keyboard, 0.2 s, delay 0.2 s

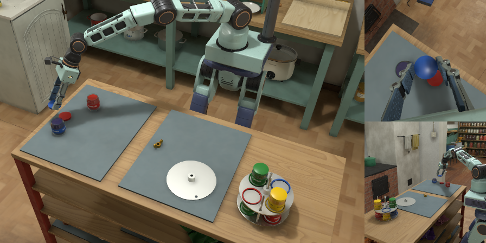R -502 1079 1275, -44 87 -22, -44 0 90, 53. Base. Camera 1999, 2 68 73, 100 -3 0

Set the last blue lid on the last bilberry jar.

> x13
